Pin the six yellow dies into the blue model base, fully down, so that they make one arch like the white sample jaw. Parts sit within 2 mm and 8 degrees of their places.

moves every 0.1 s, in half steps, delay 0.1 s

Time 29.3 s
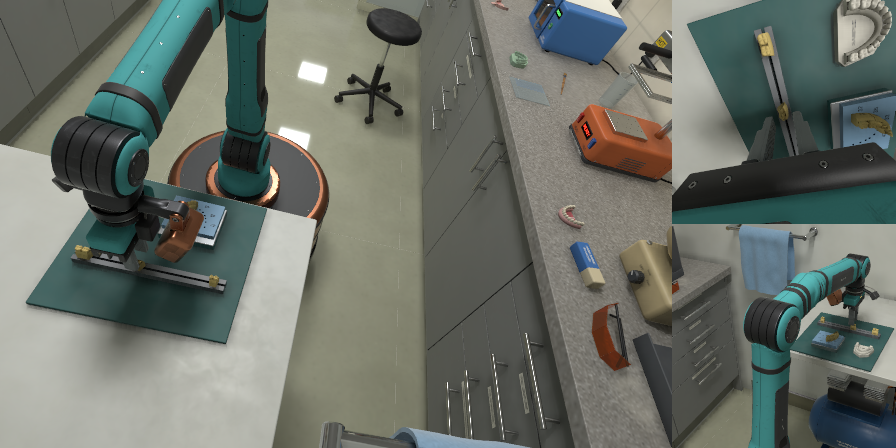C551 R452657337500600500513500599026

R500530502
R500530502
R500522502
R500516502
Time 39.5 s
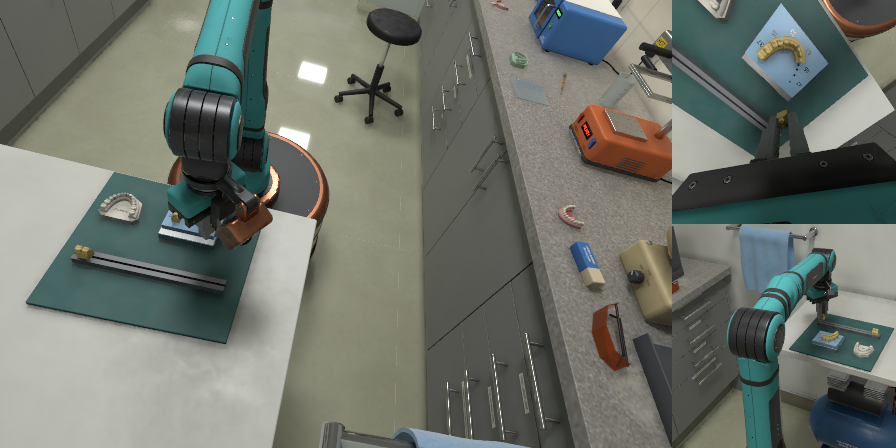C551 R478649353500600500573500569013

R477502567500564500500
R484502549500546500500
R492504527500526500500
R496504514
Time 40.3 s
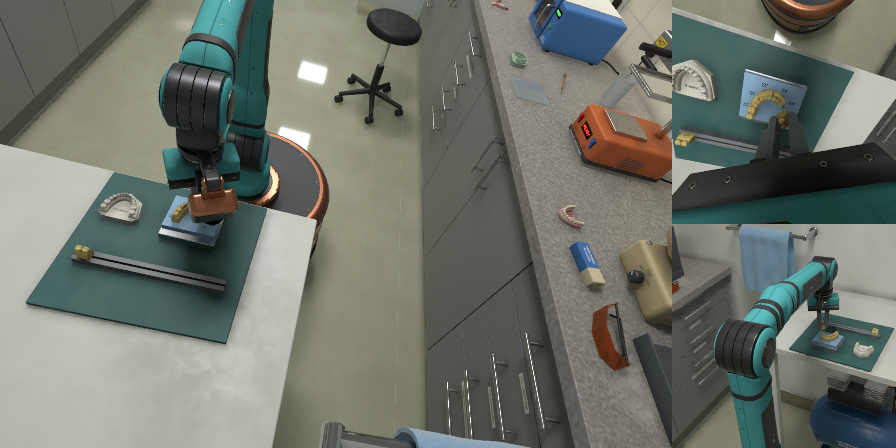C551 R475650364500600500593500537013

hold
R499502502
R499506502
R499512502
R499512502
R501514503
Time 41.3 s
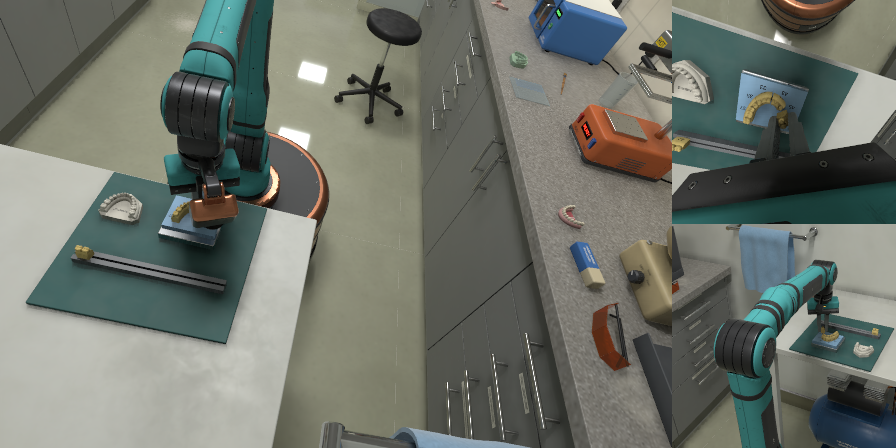C551 R475654364500600500593500537013

R499512502
R499514502
R499514502
R499514502
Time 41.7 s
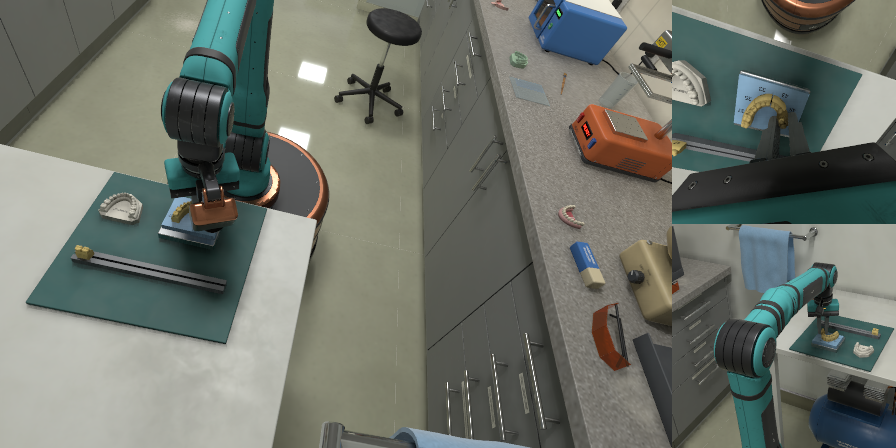C551 R474656364500600500593500537013

R501514503
R501512503
hold
hold
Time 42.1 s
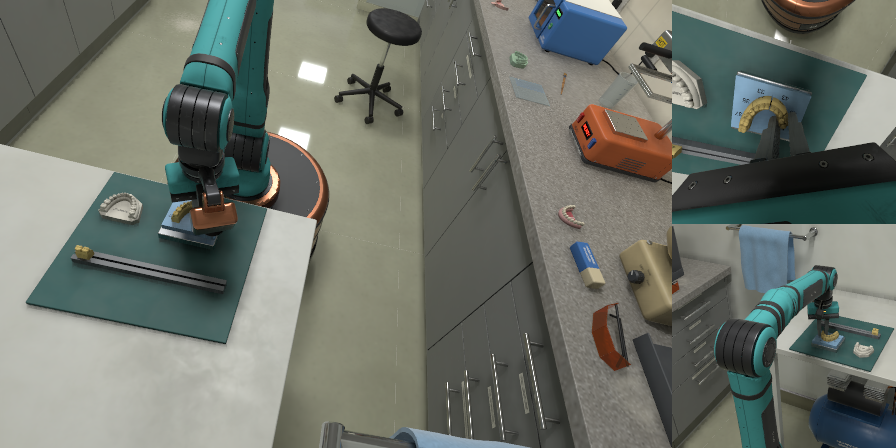C551 R474659364500600500593500537013

R499500502500500500510
R499500502500500500505
hold
hold
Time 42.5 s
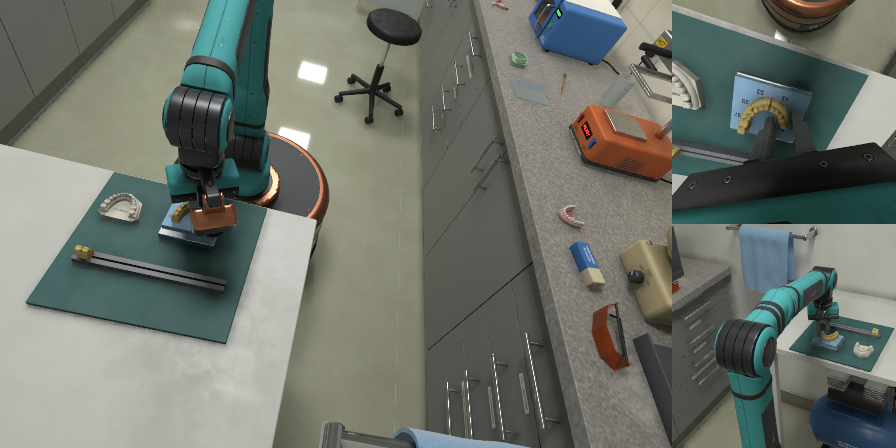C551 R474659364500600500593500537018

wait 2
R501476503
R499458502500500500508
R489448496500492500500
R471456486500482500500
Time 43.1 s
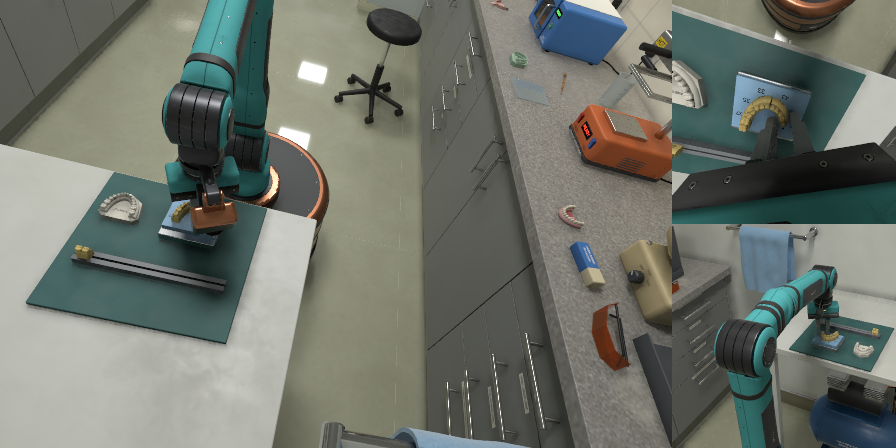C551 R474656364500600500593500537026

R440472471500460500500
R415486456500442500500
R391494445500428500500
R381498438500420500500
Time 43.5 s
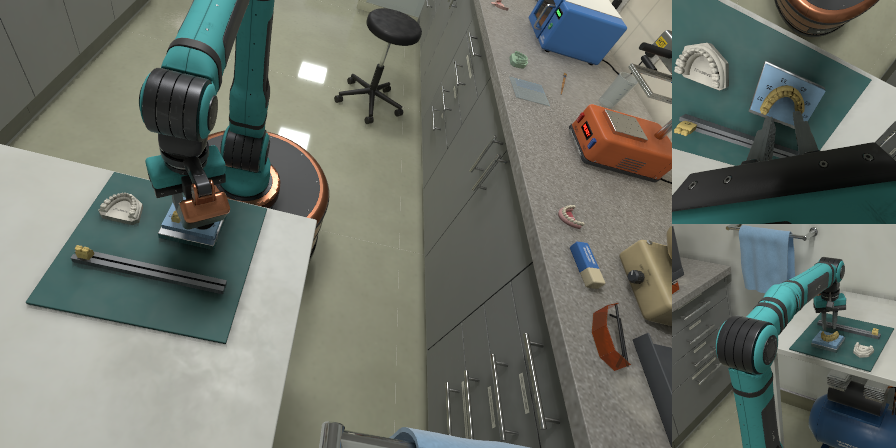C551 R465651359500600500582500557026

R375502436500418500500
R375508437499416501500
R377516437498418501500
R384520441498422501500
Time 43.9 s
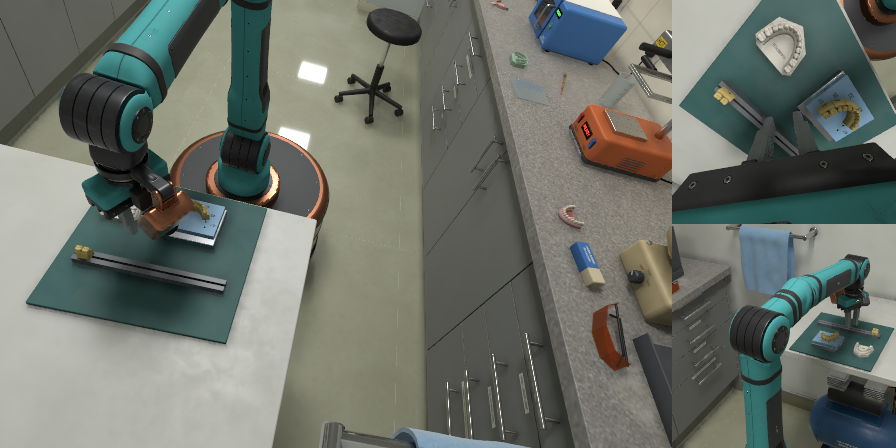C551 R445652348501600500549500587026

R406522452499436503500
R433520466501454502500
R463512483500474502500
hold
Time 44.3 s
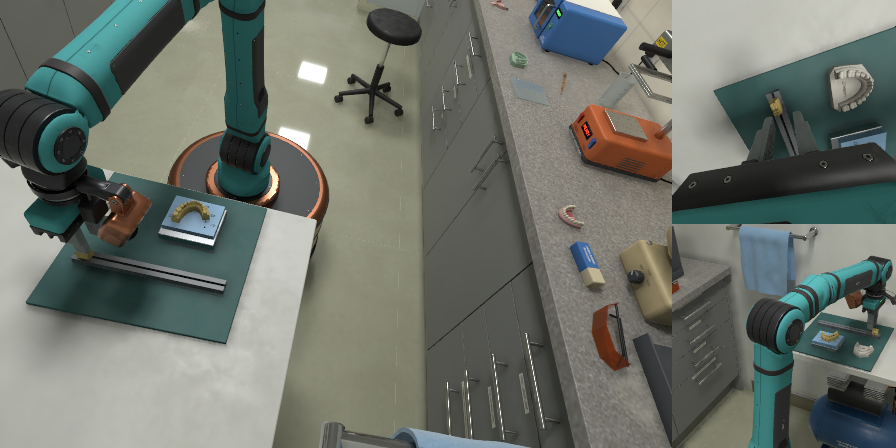C551 R431656341500600500516500599026

hold
hold
hold
R500510500498498500500
R500522500
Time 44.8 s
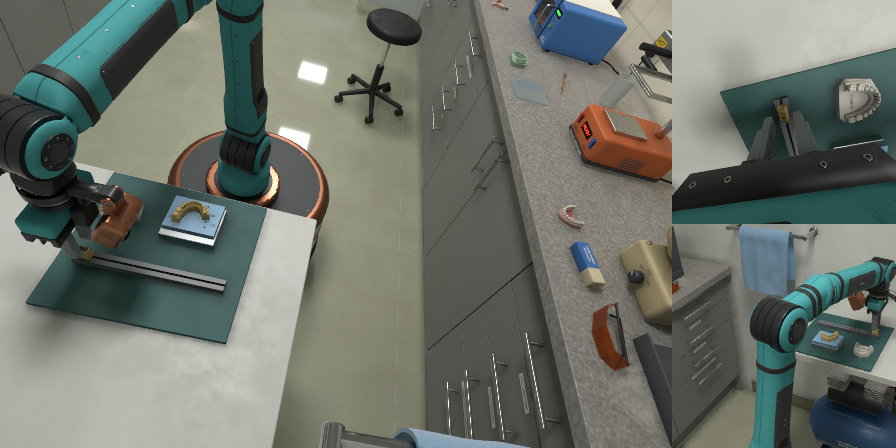C551 R429656340500600500513500599026

R500530500
R500530502
R500524502
R500514502
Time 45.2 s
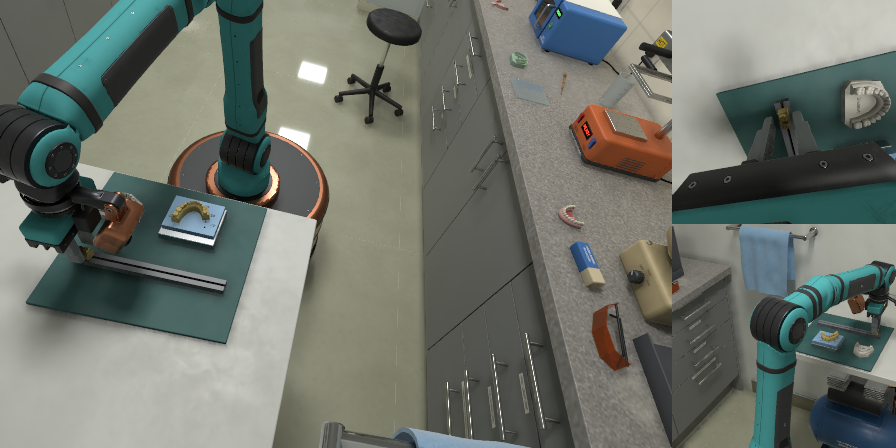C551 R429661340500600500512500599026

R500506502
hold
hold
R500498502500500500474
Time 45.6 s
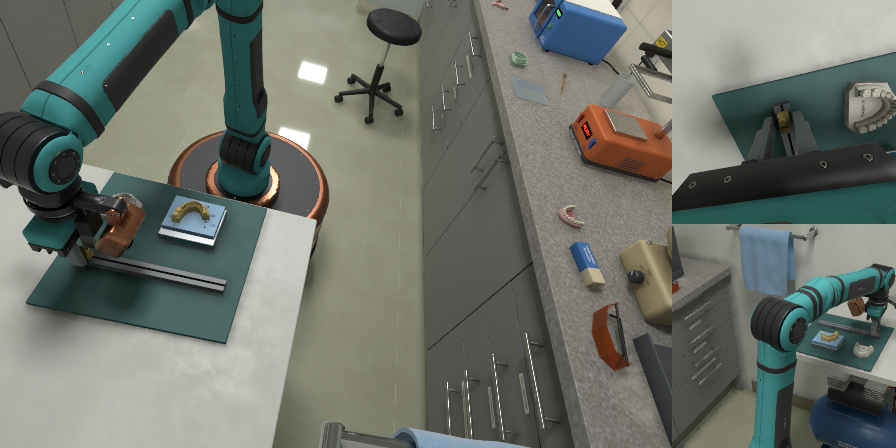C551 R429663340500600500512500599026

hold
hold
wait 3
R500486502
R502470504500502500500
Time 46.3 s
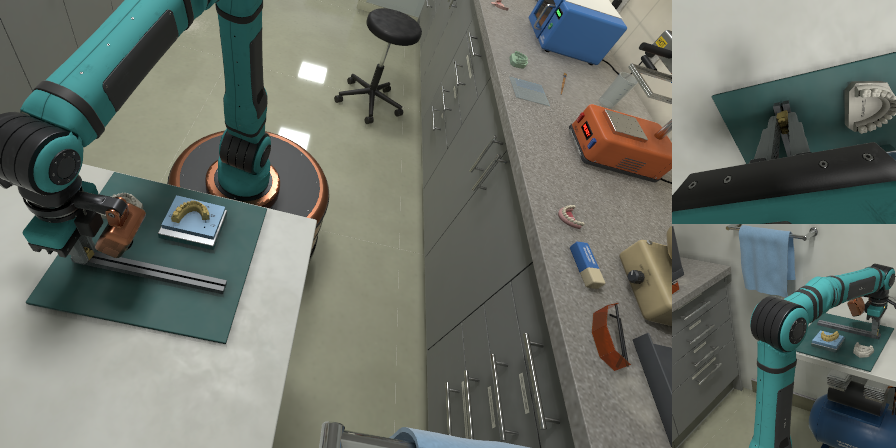C551 R429663340500600500512500599014

R511450507500508500500
R524438513500520500500
R548434524500542500500
R571438535500564500500
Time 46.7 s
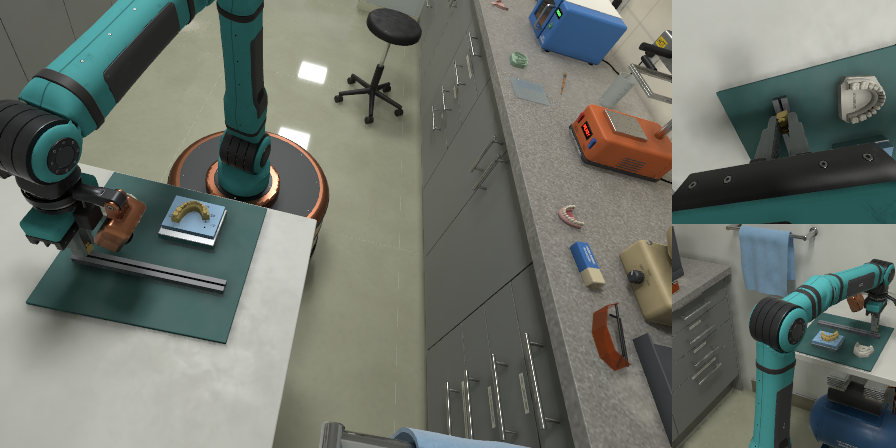C551 R431656341500600500518500598014

R590452544500578500500
R599468546500586500500
R601482548499590498500
R602492548499592498500
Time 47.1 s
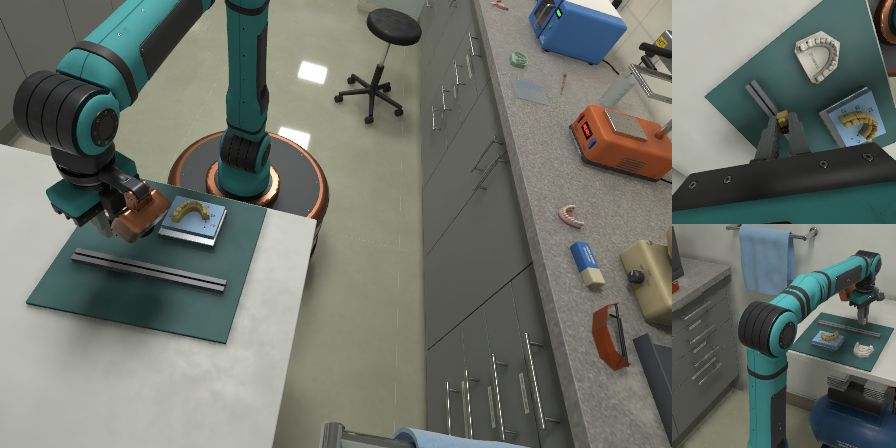C551 R445649347499600500558500582014

R601496550499592498500
R603500549500590500500
R600500549500590500500
R595502547501586498500
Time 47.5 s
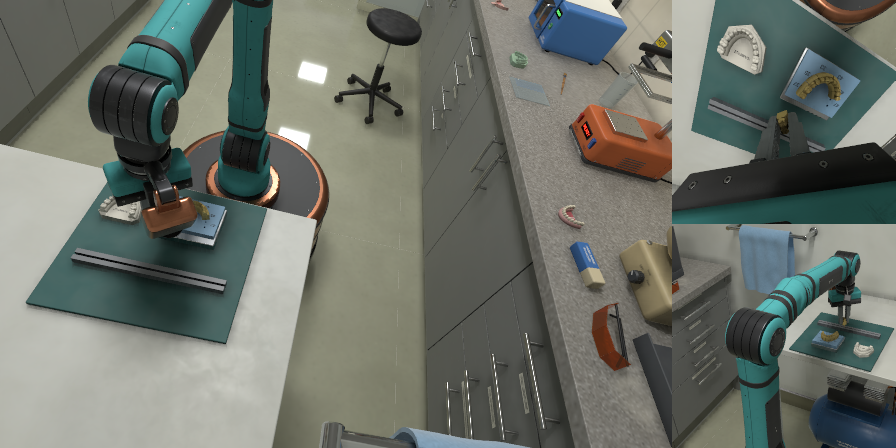C551 R462648354499600500590501543014

R577502538499570497500
R555502527499550498500
R530504517
R513504509500512500500
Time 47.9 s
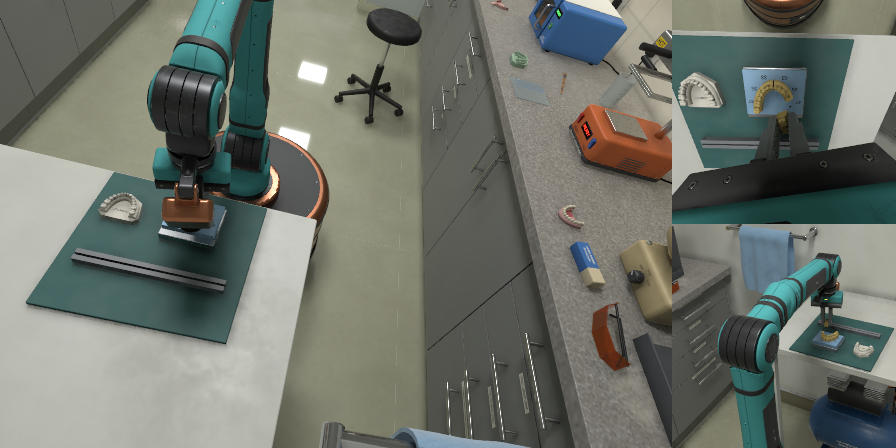C551 R474649360500600500600500507014

R504502504
R502500502500502500500
hold
hold
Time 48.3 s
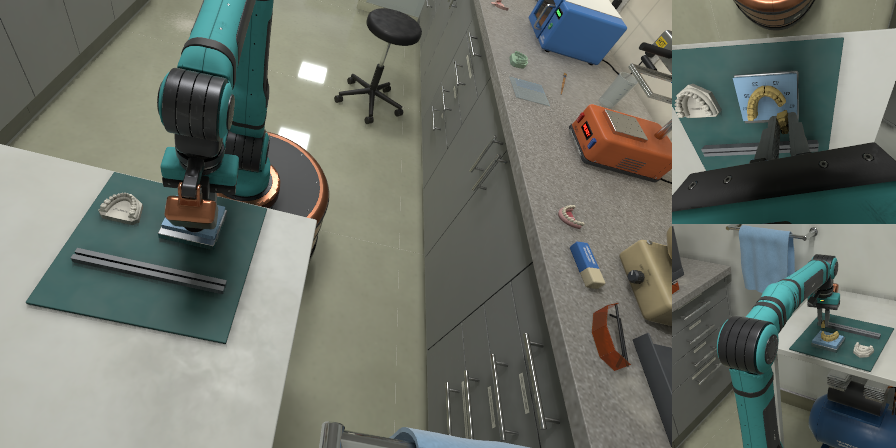C551 R475650360500600500600500504014

hold
R500500502
R500504502
R500510504
R500512504
R500514504
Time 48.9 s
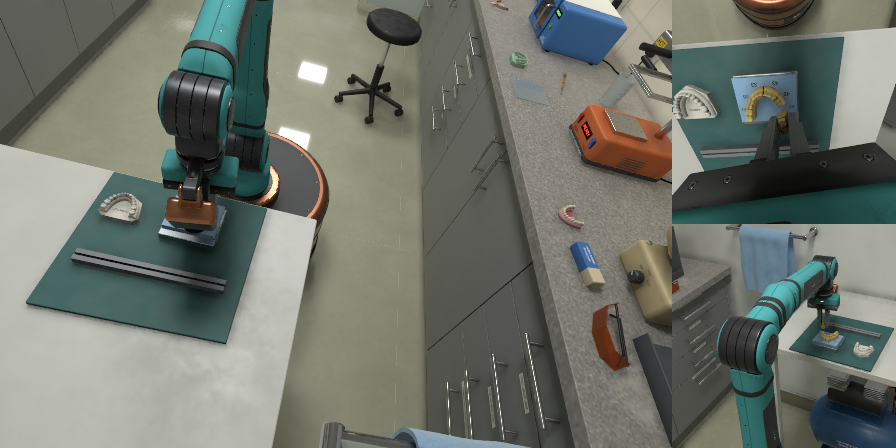C551 R475651361500600500600500504014

R500514502
R500514502
R500512502
R500512504
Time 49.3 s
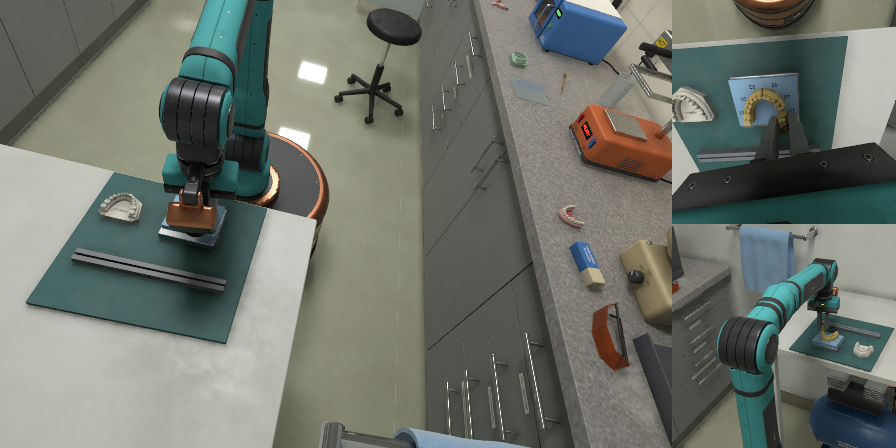C551 R475654361500600500600500504014

R500512504
R500514504
R500514502
R500514502
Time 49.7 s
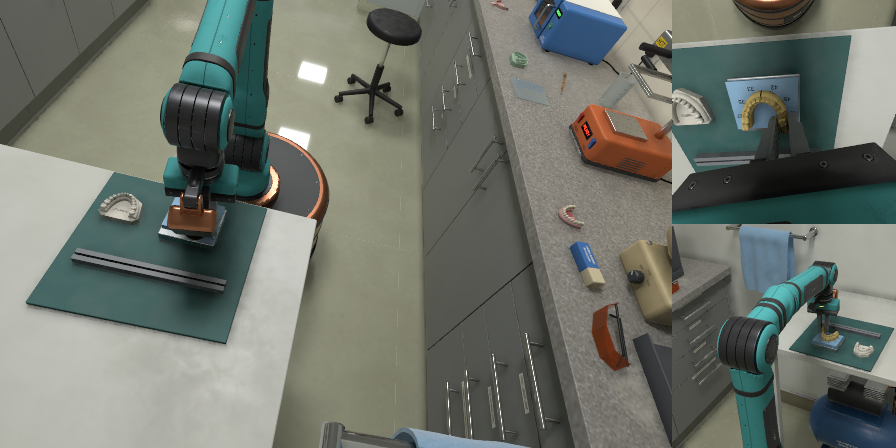C551 R475656361500600500600500504014

R500512502
R500512502
R500510502
hold
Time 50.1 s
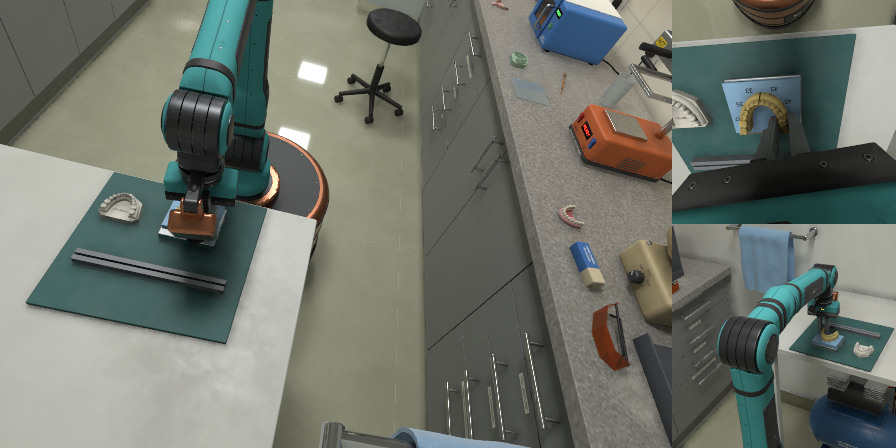C551 R475659361500600500600500504014

hold
R500500502500498500510
R500500502500498500505
hold
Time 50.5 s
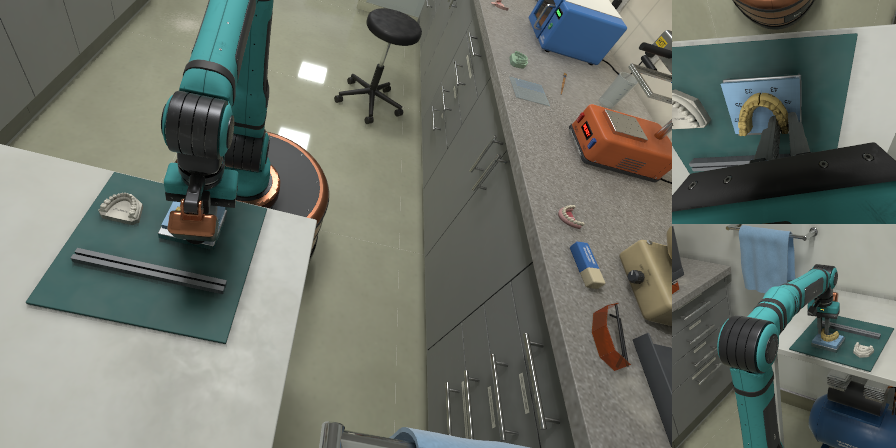C551 R475659361500600500600500504019

hold
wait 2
R500476502
R500450504
R496414508
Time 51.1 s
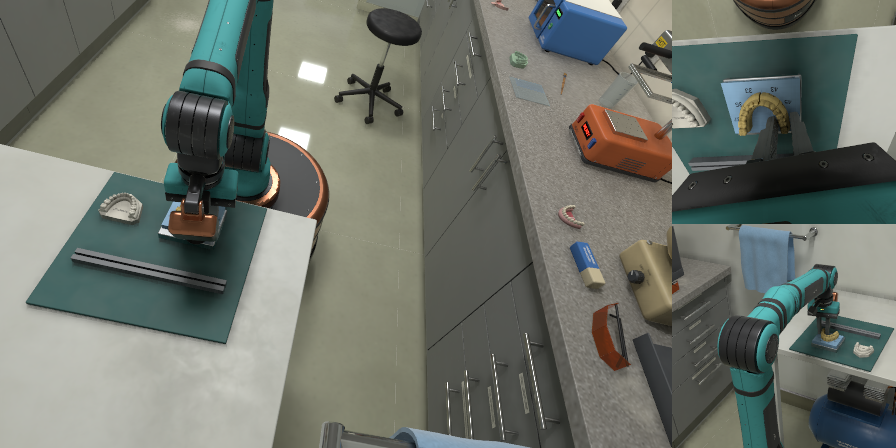C551 R475657361500600500600500504019

R489390516500500500532
R481372529
R474368539500500500540
R470380545500500500532
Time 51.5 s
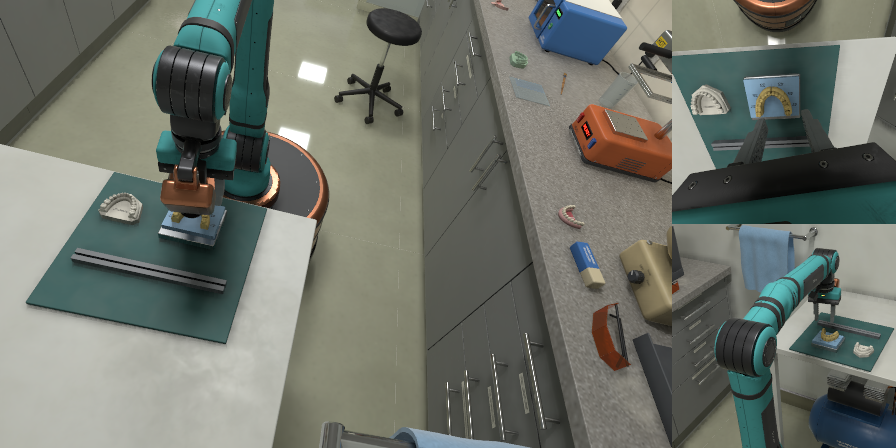C551 R472638364500600500600500504067

R472400541
R481434529
R489464518
hold
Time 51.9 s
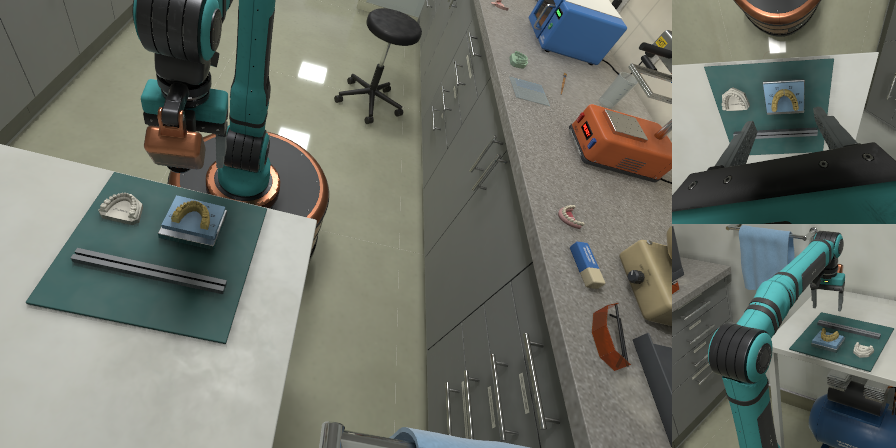C551 R469625369500600499600500504080

hold
hold
hold
hold
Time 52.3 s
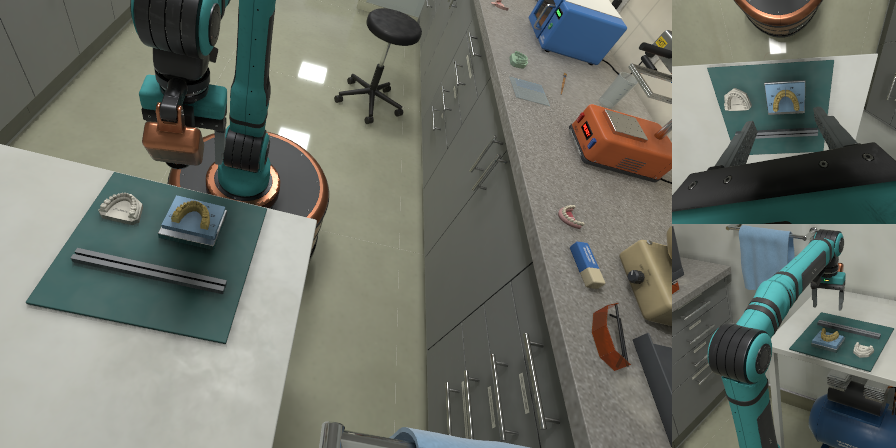C551 R469625369500600500600500504080

hold
hold
hold
hold
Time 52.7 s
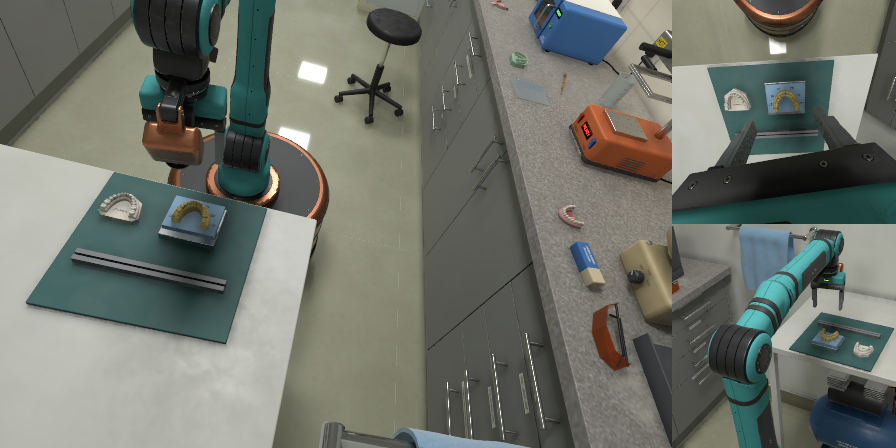C551 R469625369500600500600500504080

done
